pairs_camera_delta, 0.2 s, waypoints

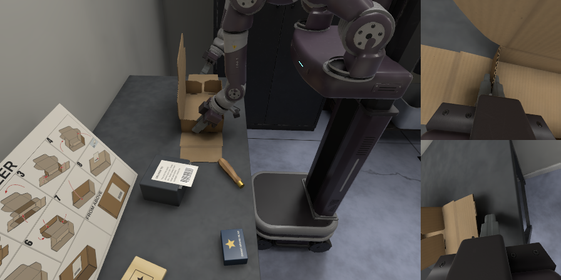R -42 -323 1242, -51 83 22, -1 -26 97, 0. L -51 -45 927, -59 54 60, -2 -75 66, 6. Base. Camera 604, 0 -75 -66

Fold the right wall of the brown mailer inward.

R: position x=+0 y=+6 z=-5 rotation rx=+0.4 ry=+0.1 rz=+0.0 grip=+1 | L: position x=+0 y=+3 z=+4 rotation rx=+0.1 ry=-0.1 rz=+0.6 grip=-6 | base forward=+0 left=+0 turn_left=+0.0
